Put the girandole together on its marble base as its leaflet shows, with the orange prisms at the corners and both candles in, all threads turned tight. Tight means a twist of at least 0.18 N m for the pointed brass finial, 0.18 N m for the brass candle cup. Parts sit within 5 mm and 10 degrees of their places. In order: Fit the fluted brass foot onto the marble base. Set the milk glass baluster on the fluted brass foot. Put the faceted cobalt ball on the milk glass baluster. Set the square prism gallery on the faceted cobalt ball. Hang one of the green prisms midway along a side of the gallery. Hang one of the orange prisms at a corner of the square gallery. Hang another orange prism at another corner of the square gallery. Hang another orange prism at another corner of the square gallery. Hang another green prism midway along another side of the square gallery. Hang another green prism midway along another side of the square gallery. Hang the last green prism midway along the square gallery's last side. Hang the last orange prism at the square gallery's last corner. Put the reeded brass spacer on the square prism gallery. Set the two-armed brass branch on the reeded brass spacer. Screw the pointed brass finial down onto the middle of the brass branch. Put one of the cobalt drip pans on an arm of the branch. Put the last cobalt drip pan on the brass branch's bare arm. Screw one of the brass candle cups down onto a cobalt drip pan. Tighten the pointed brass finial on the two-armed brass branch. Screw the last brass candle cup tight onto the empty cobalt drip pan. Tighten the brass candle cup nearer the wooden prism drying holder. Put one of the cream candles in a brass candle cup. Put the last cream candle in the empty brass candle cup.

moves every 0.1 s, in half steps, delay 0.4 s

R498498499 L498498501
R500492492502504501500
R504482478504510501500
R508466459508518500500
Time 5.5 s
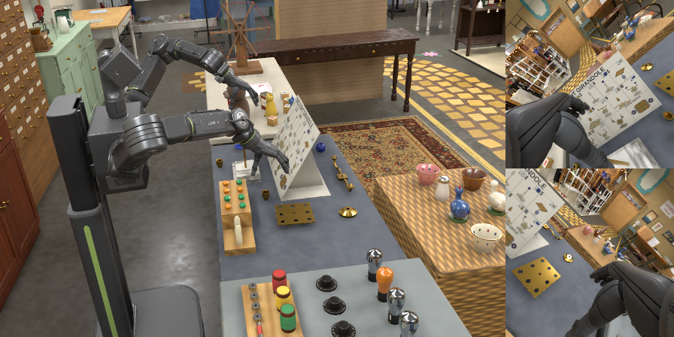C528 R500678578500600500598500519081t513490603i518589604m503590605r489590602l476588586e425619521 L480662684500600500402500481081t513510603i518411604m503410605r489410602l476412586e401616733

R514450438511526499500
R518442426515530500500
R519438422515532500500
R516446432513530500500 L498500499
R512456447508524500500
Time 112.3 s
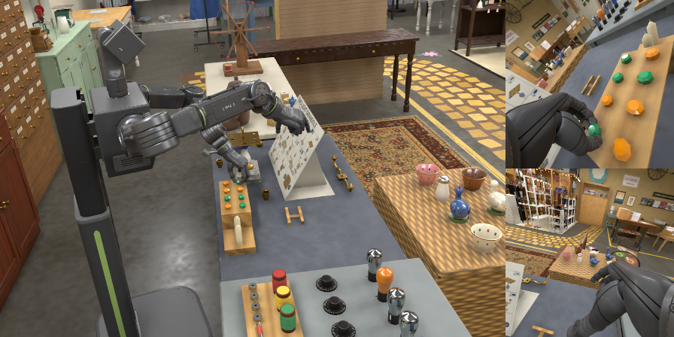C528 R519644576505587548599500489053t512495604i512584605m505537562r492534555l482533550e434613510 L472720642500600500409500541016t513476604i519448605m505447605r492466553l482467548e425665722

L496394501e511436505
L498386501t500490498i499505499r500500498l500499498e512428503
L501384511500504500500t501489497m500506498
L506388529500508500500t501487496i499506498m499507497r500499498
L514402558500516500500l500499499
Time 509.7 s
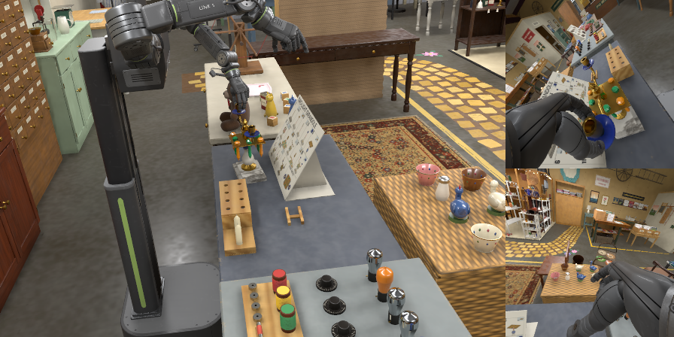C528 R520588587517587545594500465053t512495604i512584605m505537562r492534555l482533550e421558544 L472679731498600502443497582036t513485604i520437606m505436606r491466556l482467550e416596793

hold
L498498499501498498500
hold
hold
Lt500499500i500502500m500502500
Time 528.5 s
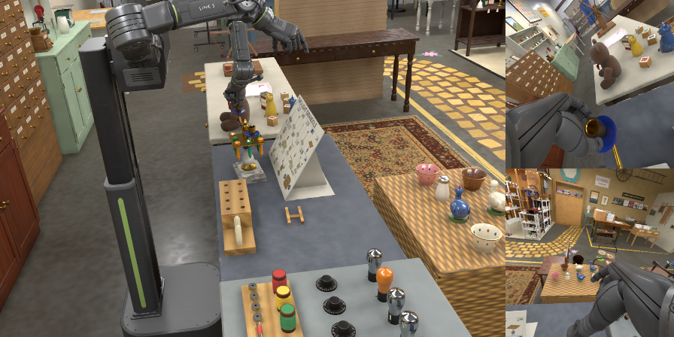C528 R520588586517587545594500465053t512495604i512584605m505537562r492534555l482533550e421558544 L472679729500600500555500416026t512480604i520440605m505442605r491464547l482465543e468579752

L500500500498340499500i500501500l501502503e423540596
L499498502498340501500r500500503l501501503e397556607
L499500504498340501500e378562610
L500498506498340501500r500500502
L500498508499340502500l500500501
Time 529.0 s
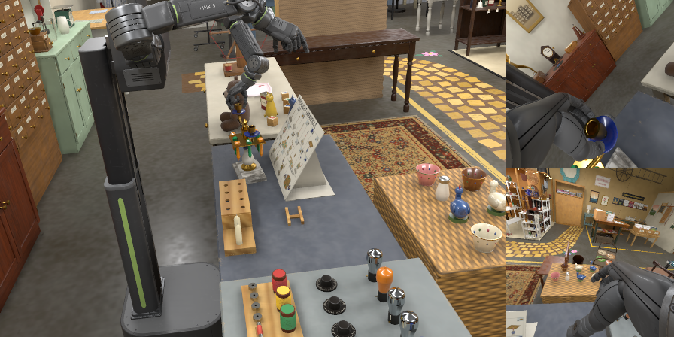C528 R520588586517587545594500465053t512495604i512584605m505537562r492534555l482533550e421558544 L472679729501600500600499504036t512485604i520437605m505437605r492466551l482466546e461584765

L500498508500340500500
L499498504498344499500r500500501e379510556
L499498504499350498500
L498496501497362497500e407506531
L496494499495378496500e421516520
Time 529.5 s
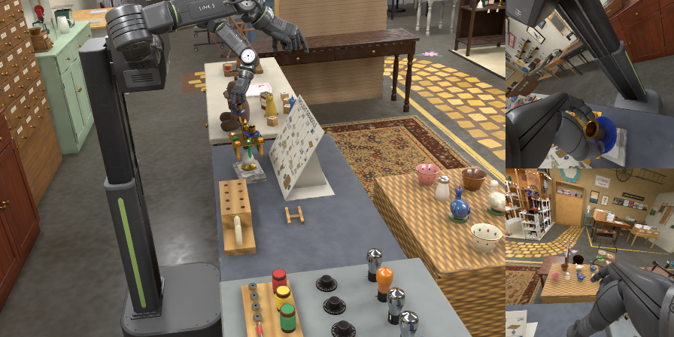C528 R520588587517587545594500465053t512495604i512584605m505537562r492534555l482533550e421558544 L473679730500600501543499590035t512485604i520437605m505437605r492466555l482468549e439593784

L495494494495390496500e426530516
L495494494495396496500
L499494498497396495500
L502492499498418493500
L504492499498448493500
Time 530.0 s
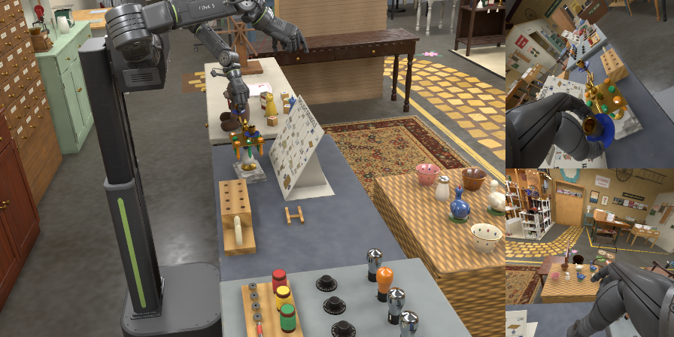C528 R520588587517587545594500465053t512495604i512584605m505537562r492534555l482533550e421558544 L472680731498600502450497587035t512485604i520437605m505437605r492466555l482468550e419595793

hold
hold
hold
hold
hold
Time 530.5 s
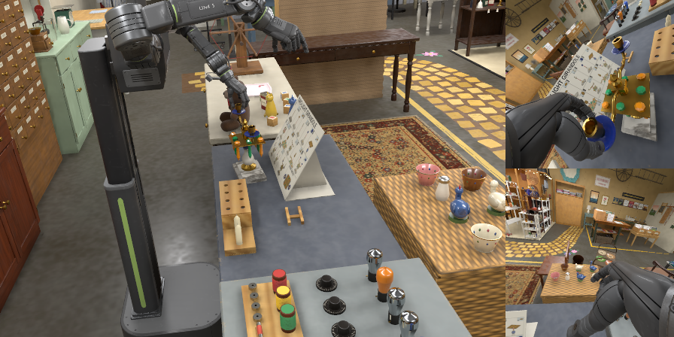C528 R520588586517587545594500465053t512495604i512584605m505537562r492534555l482533550e421558544 L472679730499600500412499547035t512485604i520437605m505437605r492466555l482468550e411600794

Lt501494500i500506500m500506500
Lt501488500i500511500m500511500
Lt501494500i500502500m500502500
Lt501486497i499505499m500505498r500500498l500499499
L498500499t502476491i498511496m499510495l501500498
Lt503472489i498514496m499512495r500500498
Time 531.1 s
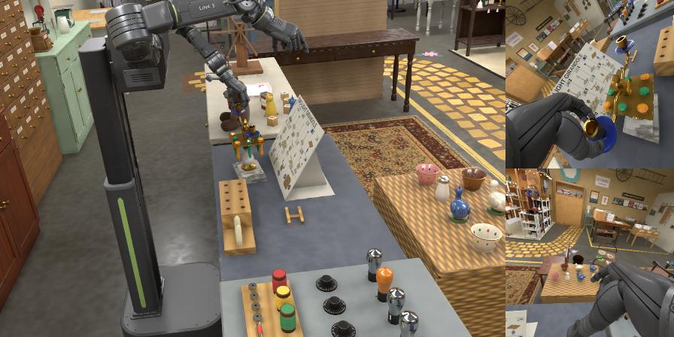C528 R520588587517587545594500465053t512495604i512584605m505537562r492534555l482533550e421558544 L473679730500600500411500545030t513482604i520440605m505440605r492466555l482468550e411600794

Lt503472488i498516495m499514494r500500498l501500498
Lt503472489m500514495r500500498l501500498
L499498498500516500500r500500498
L498498499500538500500m500513495r500500498l500500498
L498500499500562500500
L498500499500580500500r500500498l500500498e528476498
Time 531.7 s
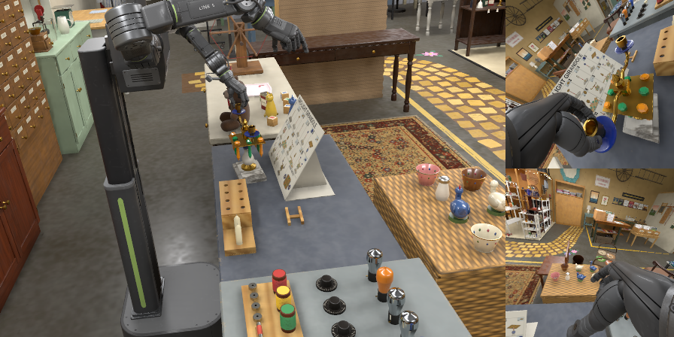C528 R520588587517587545594500465053t512495604i512584605m505537562r492534555l482533550e421558544 L472679730500600500411500545021t513477604i520442605m505444604r492466553l483467548e411600794

L498500499500590500500
L500500500499600498500t504472488r500499498l500499499
L500498500499610498500
L501498498496620499500
L499498496496634501500
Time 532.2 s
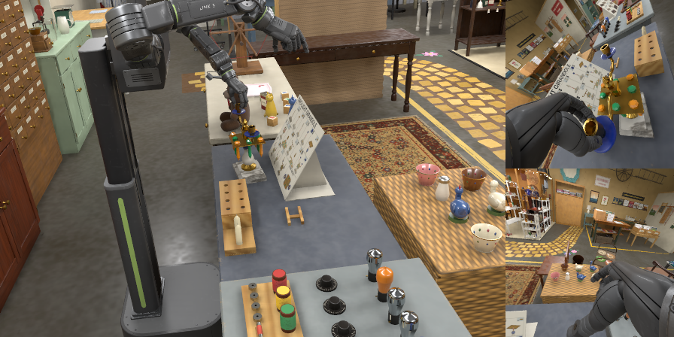C528 R520588587517587545594500465053t512495604i512584605m505537562r492534555l482533550e421558544 L473679730499600500423499564021t512477604i519443605m505444605r492466550l482467545e412598794

L497498495496644501500t502473489r500499499l500499499e597518460
L497498495496652501500
L495498494498656501500e616504439
L495498494499656502500e622492426
L495498496501656502500e626470414
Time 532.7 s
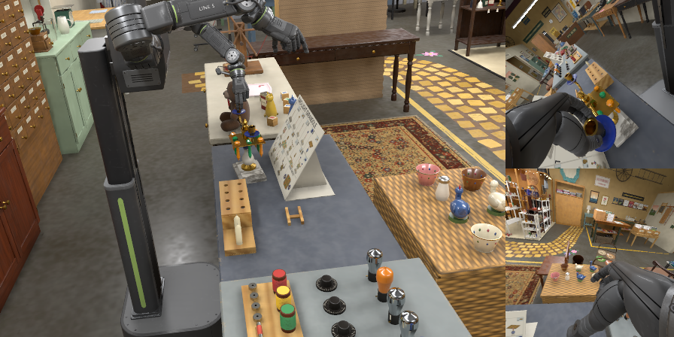C528 R520588586517587545594500465053t512495604i512584605m505537562r492534555l482533550e421558544 L473679730500600502493498600021t513477604i519442605m505444605r492465548l482466544e423597791

L495500496502656501500t501471488m500512495e620454406
L494498498504658501500e611438400
L494498498504658501500e595438397
L494498500504658501500e583436397
L496498501504656501500e566446405
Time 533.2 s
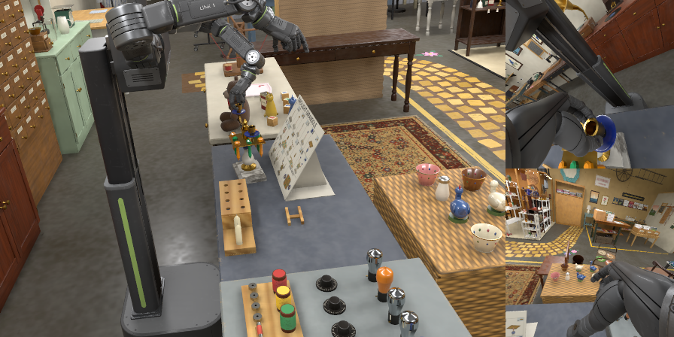C528 R520588587517588545594500465053t512495604i512584605m505537562r492534555l482533550e421558544 L473679730501600499577500564021t514478604i519443605m505445604r492464548l482465543e445597780

L496498501504652499500e556440404
L495498503502638499500e541446418
L497498503502616501500
L498498501502578501500
hold
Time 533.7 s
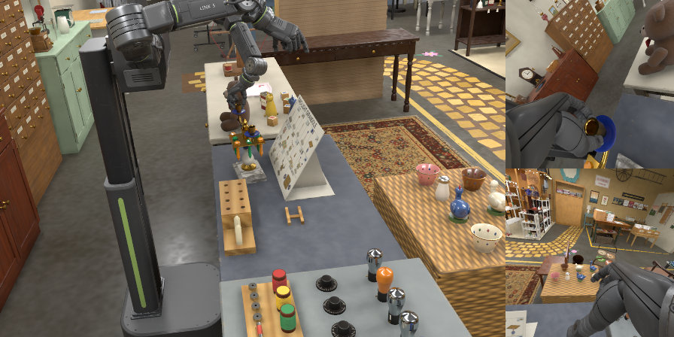C528 R520588587517588545594500465053t512495604i512584605m505537562r492534555l482533550e421558544 L472679729500600499589499454021t514477604i520443605m505445604r492464547l482465543e463585762

Lt500472488
hold
hold
Lt500473489i499514495m500512495
L496498501500498500500t500487496i499507498m500506498
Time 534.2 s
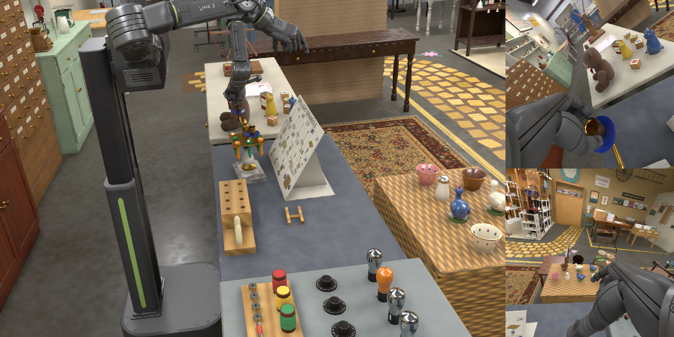C528 R520588586517587545594500465053t512495604i512584605m505537562r492534555l482533550e421558544 L472679729500600500537500407021t513477604i520443605m505444605r492464547l482465543e468578751

L496498501500492500500t501500500i499500500m500501500
L496498501500486500500t501501500i499499500m500499500
L498500501500472500500t500502500i500499500m500499500
L498500501500434500500t500502500i500498500m500498500
L500500500500394500500t500503500i500497500m500497500e485526535
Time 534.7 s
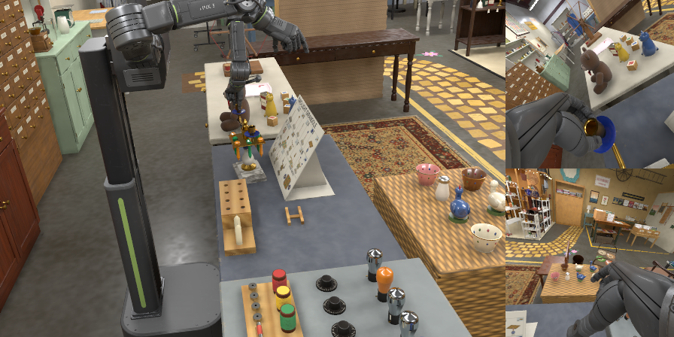C528 R520588586517587545594500465053t512495604i512584605m505537562r492534555l482533550e421558544 L472679729500600500535500406022t512477604i520443605m505443605r492464547l482465543e468578750

L500500500500364500500t500505500i500495500m500496500r500501503l500501502
L499500502498350499500i500497500l500501504e468526559
L499500502498344499500i500499500m500498500l500502504
L499498502498342499500t500501500r500502503l500500502
L500498500498340499500m500499500r500502503l501501502e422546602
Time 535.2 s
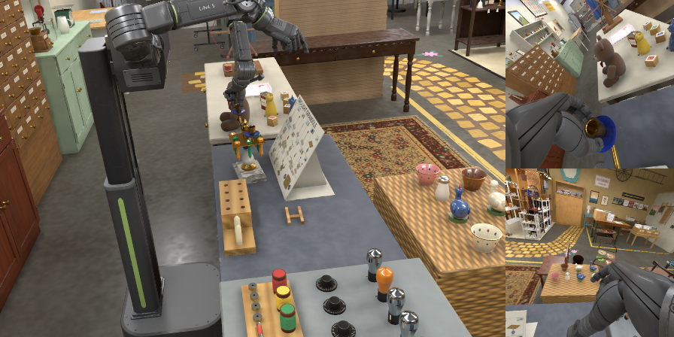C528 R520588586517587545594500465053t512495604i512584605m505537562r492534555l482533550e421558544 L472679729500600500555500416027t512480604i520440605m505441605r492464547l482465543e467580754

L501498502498340501500l501501502e399560608
L501500504498340501500r500500502e380566608
L500500508499340502500l500500501
L500498508500340500500
L498498508500342500500r500499501l500500501
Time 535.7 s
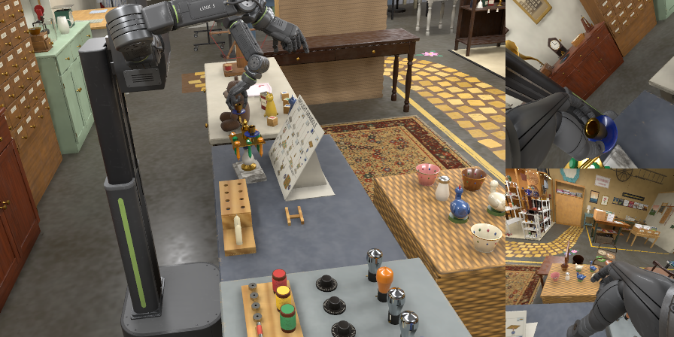C528 R520588586517587545594500465053t512495604i512584605m505537562r492534555l482533550e421558544 L472679729501600500600499504035t512485604i520437605m505437605r492466552l482467547e458586768

L497496503498344499500l500500501e377512557
L497498503499350498500
L498496501497364497500l500499501
L497494497495380496500e425508521
L496494493495392496500e433524516
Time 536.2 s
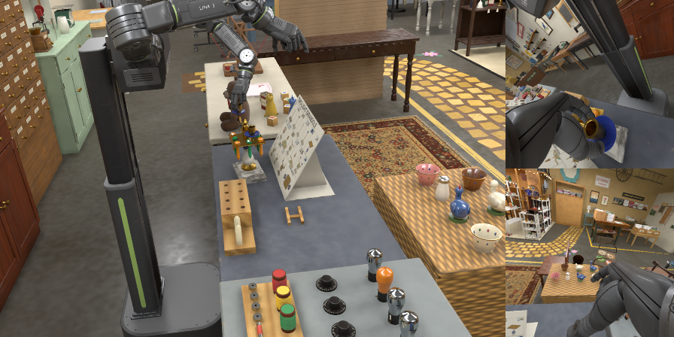C528 R520588587517587545594500465053t512495604i512584605m505537562r492534555l482533550e421558544 L473680730500600502532499595036t512485604i520437605m505437605r492467554l482468549e435594787

L496494493495398496500
L497494495497398495500
L502492499498416493500
L504492499498446493500
hold
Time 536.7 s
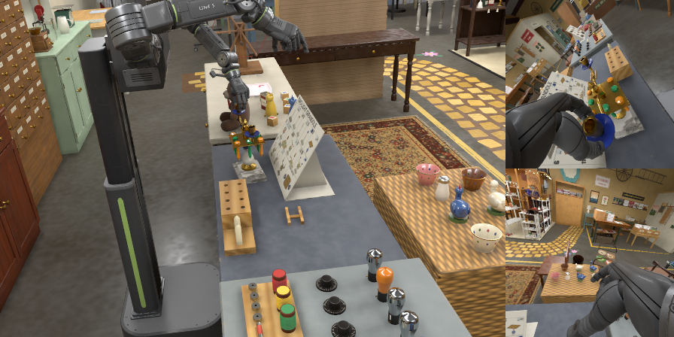C528 R520588587517587545594500465053t512495604i512584605m505537562r492534555l482533550e421558544 L472680731498600502444497583036t512485604i520437605m505437605r492466555l482467550e417595793

hold
hold
hold
L496500499m500501500
Lt500494500i500506500m500506500
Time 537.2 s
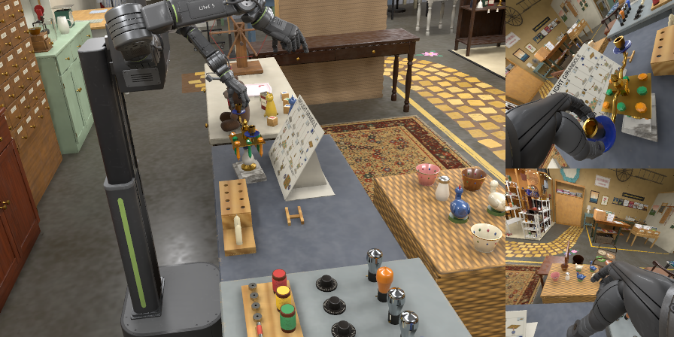C528 R520588586517587545594500465053t512495604i512584605m505537562r492534555l482533550e421558544 L472679730499600500412499547036t512485604i520437605m505437605r492466555l482467550e412600794

Lt500489500i500511500m500511500
Lt501495500i500502500m500502500l500500499
Lt502486496i499506498m500506497r499500498l500500498
Lt503475491i498511496m499510495
Lt503471488i498514495m499513494r500500498l501500498
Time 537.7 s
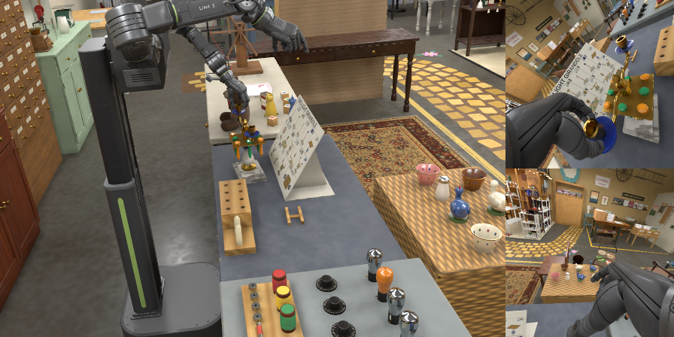C528 R520588587517587545594500465053t512495604i512584605m505537562r492534555l482533550e421558544 L473679730500600500411500545030t512482604i520440605m505440605r492466555l482467550e411600794

Lt503473489r500500498l501500498
Lt503472489i499515496m500514495r500500498
L498498499500514500500r500500498l500500498
L498498499500536500500r500500498l500500498
L496500499500560500500
L496500499500578500500r500500498l500499498
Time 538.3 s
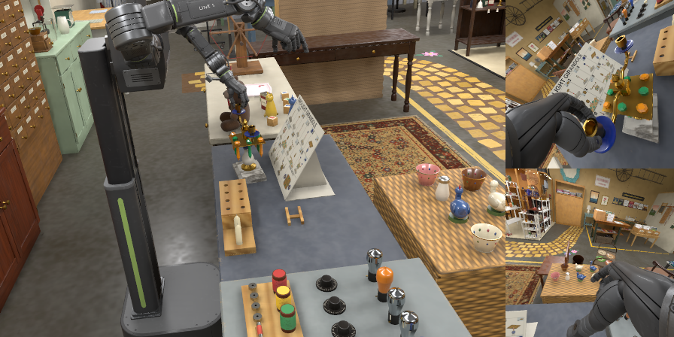C528 R520588587517587545594500465053t512495604i512584605m505537562r492534555l482533550e421558544 L472679730500600500411500545021t512477604i519443605m505444604r492466552l483467547e411600794

L498498499500590500500
L500498500499600498500
L501498498499610498500r500499499l500499498
L499498498496620499500
L499498498496632501500e584512471
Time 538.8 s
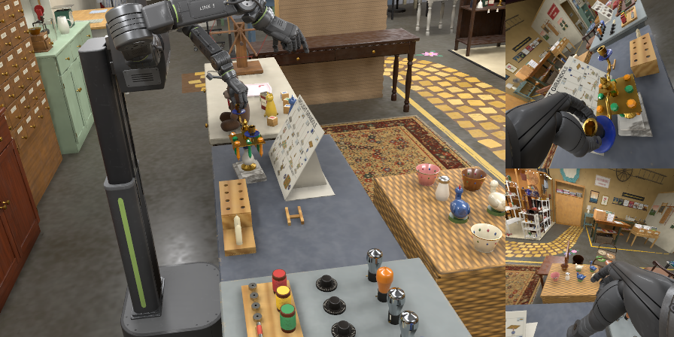C528 R520588587517587545594500465053t512495604i512584605m505537562r492534555l482533550e421558544 L472680730499600501430499572021t511477604i521443605m505443605r492466549l482466545e412598794

L499498496496644501500
L497498495496652501500i497515495r500499499e611510450
L495498494498654501500e616506439
L495498494499656502500e619492429
L495498494502656501500e620474419
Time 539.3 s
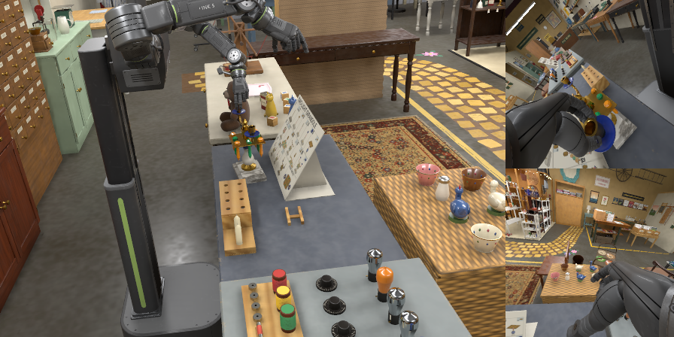C528 R520588586517587545594500465053t512495604i512584605m505537562r492534555l482533550e421558544 L473680730500600502492498600021t512477604i521443605m505444605r492465548l482465543e423597791

L495498496502658501500e622452405
L494498498502656501500e614438398
L496498501504656501500m500511495r499499499e597438397
L496498501504656501500e583440397
L496498501504658501500e565446407
